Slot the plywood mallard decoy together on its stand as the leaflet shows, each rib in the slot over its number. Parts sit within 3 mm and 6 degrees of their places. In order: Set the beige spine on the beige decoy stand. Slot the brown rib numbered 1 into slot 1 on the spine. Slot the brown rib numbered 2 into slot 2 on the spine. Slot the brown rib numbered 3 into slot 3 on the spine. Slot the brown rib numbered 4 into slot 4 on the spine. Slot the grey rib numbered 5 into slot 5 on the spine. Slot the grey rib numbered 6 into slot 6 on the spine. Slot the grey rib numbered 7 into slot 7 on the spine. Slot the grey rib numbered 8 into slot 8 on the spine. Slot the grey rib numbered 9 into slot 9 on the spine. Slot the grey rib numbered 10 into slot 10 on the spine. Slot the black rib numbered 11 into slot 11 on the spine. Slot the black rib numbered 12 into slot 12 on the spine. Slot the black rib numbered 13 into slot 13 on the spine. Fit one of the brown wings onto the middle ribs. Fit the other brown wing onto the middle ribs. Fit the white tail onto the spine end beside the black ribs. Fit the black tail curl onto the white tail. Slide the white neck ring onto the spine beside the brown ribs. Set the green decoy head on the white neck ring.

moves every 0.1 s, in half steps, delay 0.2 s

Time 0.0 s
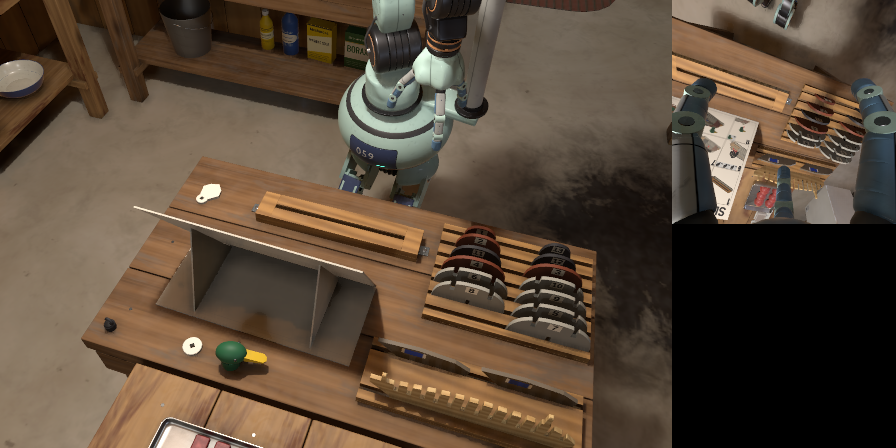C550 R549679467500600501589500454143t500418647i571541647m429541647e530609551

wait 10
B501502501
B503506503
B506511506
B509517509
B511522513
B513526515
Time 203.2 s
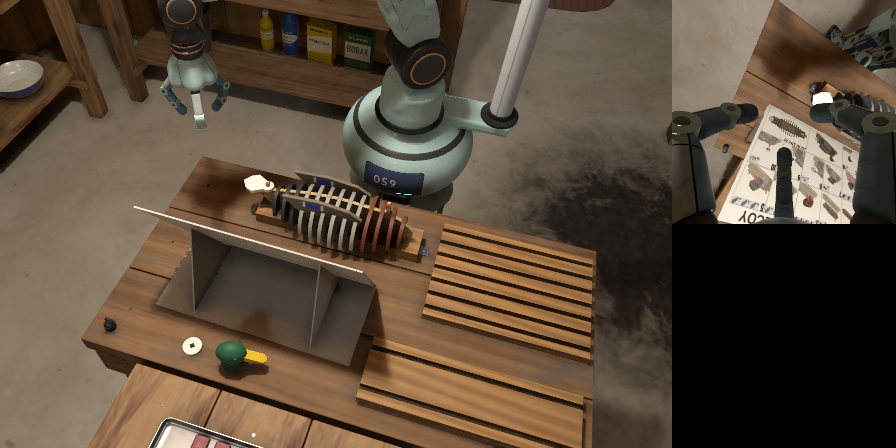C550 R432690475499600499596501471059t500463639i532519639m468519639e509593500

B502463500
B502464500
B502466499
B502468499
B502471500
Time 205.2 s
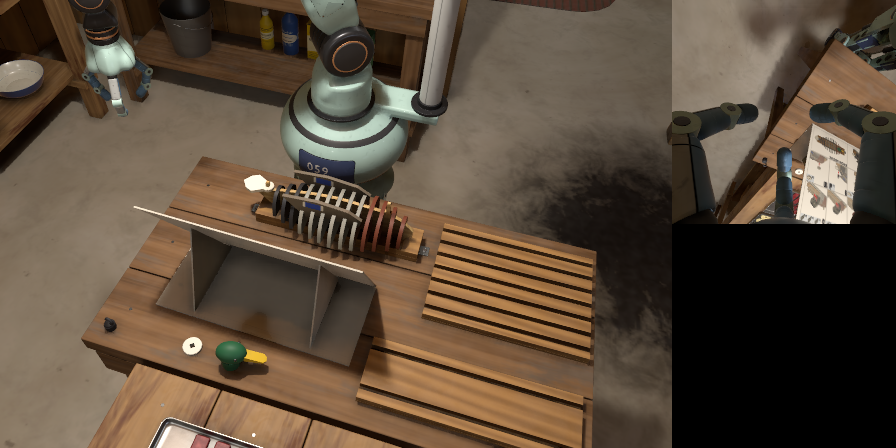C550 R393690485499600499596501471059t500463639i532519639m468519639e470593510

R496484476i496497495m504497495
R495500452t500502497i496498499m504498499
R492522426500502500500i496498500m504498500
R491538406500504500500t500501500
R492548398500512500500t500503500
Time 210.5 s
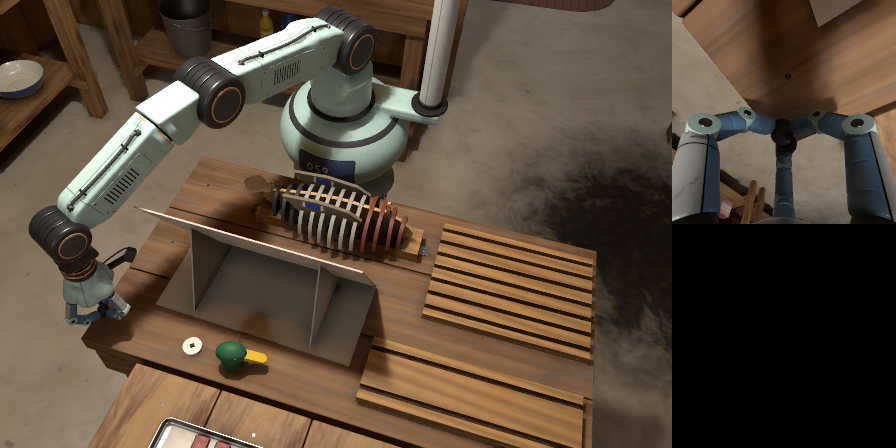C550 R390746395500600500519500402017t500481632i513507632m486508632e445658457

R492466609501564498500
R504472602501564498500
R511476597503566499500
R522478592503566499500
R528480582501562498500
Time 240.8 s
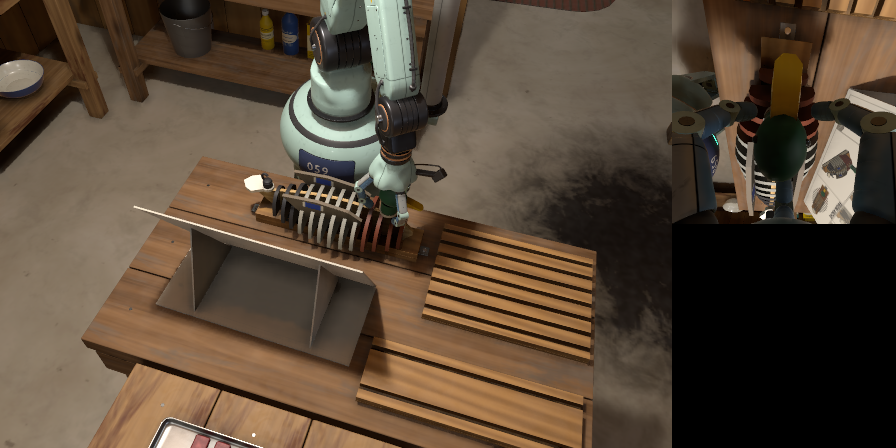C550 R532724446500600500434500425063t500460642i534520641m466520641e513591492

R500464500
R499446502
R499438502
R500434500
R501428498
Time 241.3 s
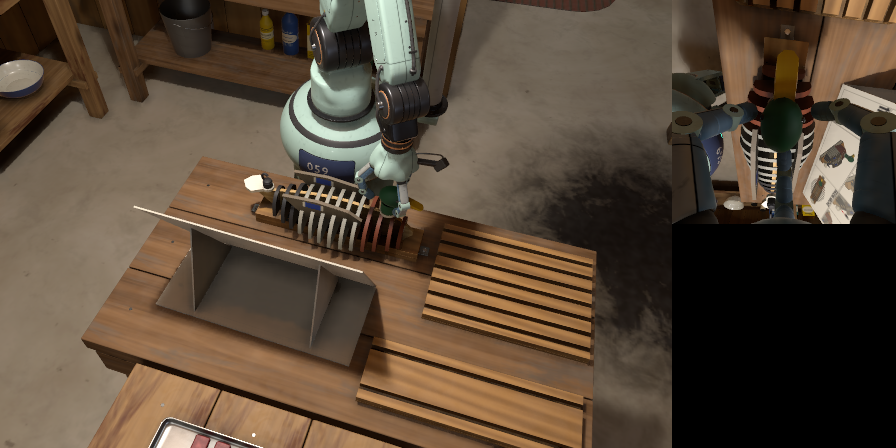C550 R532716446500600500434500425062t500462641i534520641m466520641e511588498

R501416498
R500404500
R500416500
R500438500
R499466497
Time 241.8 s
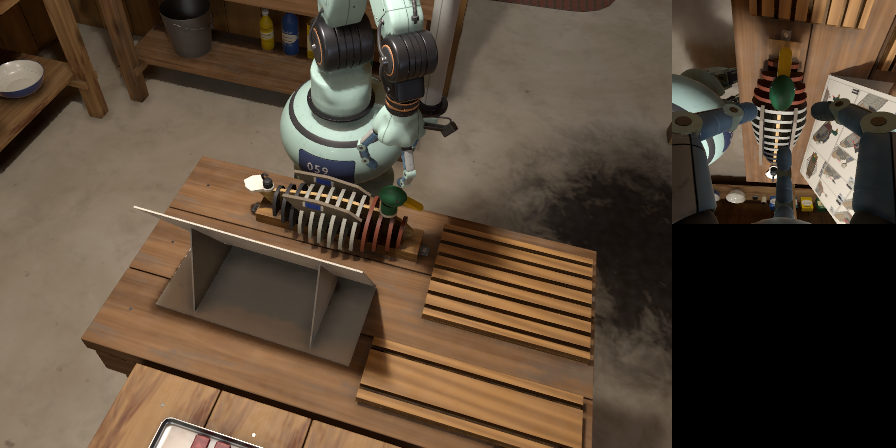C550 R532693446500600500434500425062t500462641i534520641m466520641e506585514

hold
hold
R500500500
hold
hold
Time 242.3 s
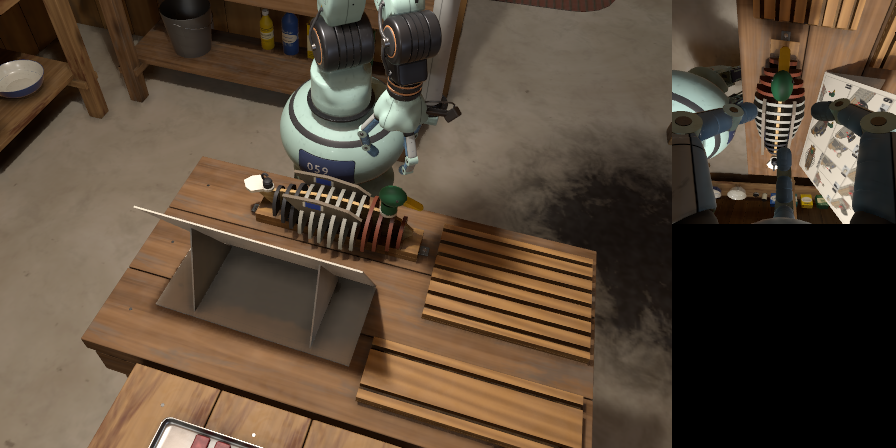C550 R532687446500600500434500425062t500462641i534520641m466520641e504584518

hold
hold
hold
hold
hold
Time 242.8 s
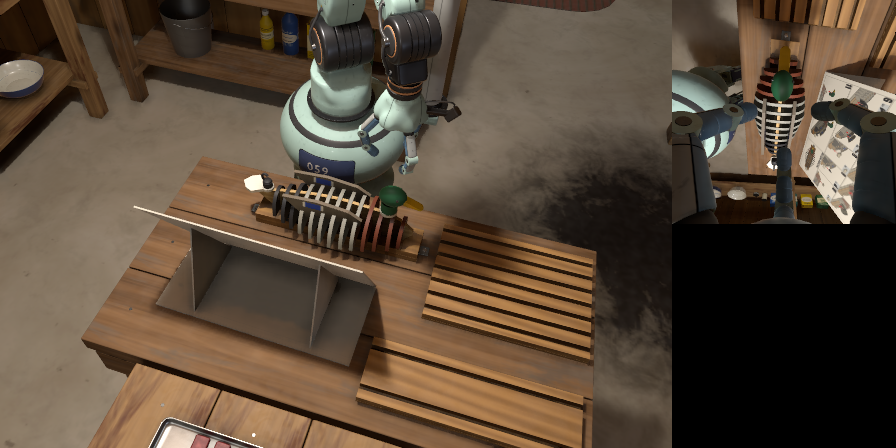C550 R532687446500600500434500425062t500462641i534520641m466520641e504584518

hold
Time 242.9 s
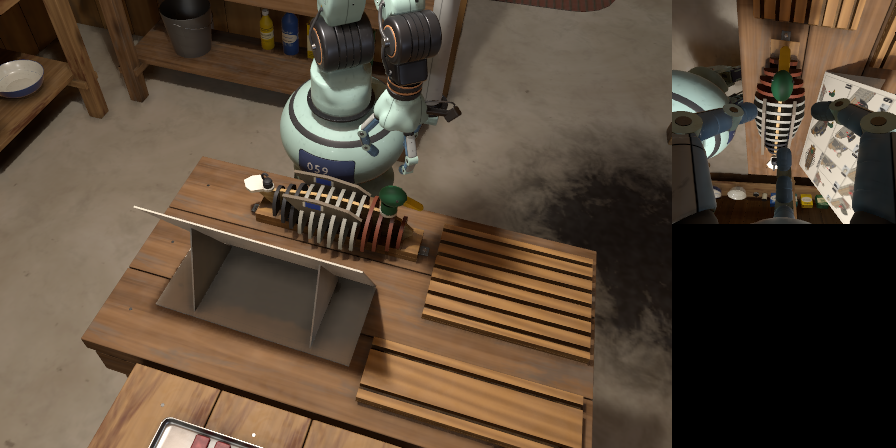C550 R532687446500600500434500425062t500462641i534520641m466520641e504584518

hold
hold
hold
hold
hold
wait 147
done
